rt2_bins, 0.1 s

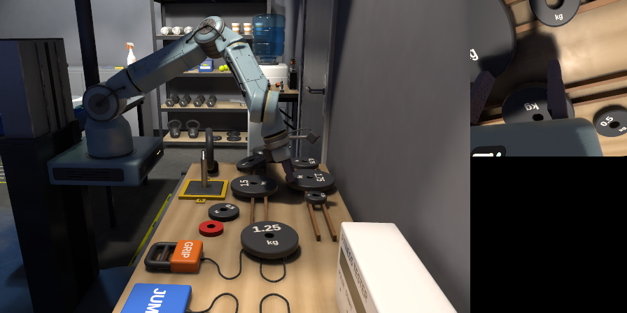R 641 -257 72, 36 -7 -93, -7 -100 5, 68. Base. Camera 563 -1172 424, -7 95 -31, 100 7 -1

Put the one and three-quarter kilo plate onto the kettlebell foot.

0 137 136 128 131 126 115 14 128 128 128
